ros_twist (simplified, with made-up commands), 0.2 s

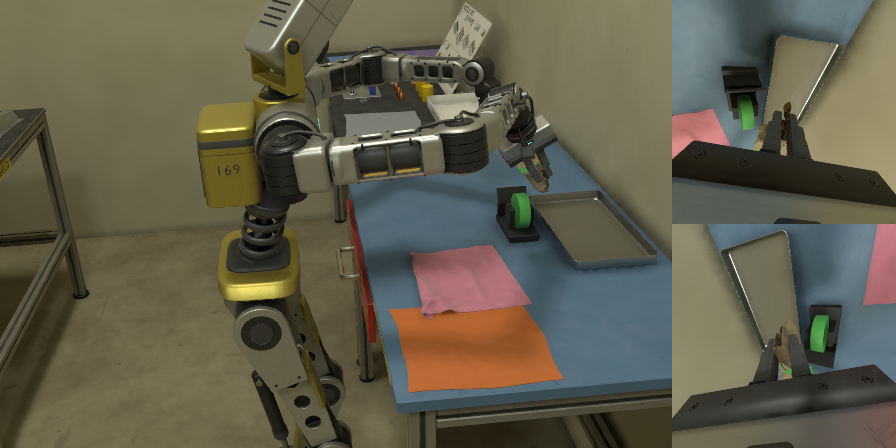R 581 10 1058, 46 20 -87, -88 -3 -47, 16. L 590 176 1051, 43 -39 -82, 89 2 46, 9. Base. Camera 67 -1479 1713, 4 90 -44, 100 -7 -6

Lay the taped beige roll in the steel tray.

right_twist: {linear: {x: 0.110, y: -0.014, z: -0.024}, angular: {x: 0.01, y: -0.13, z: -0.02}}
right_gripper: {position: 0.010}
left_twist: {linear: {x: 0.109, y: -0.012, z: -0.023}, angular: {x: -0.05, y: -0.16, z: -0.01}}
left_gripper: {position: 0.006}
cmd_vel: {linear: {x: 0.000, y: 0.000}, angular: {z: 0.00}}
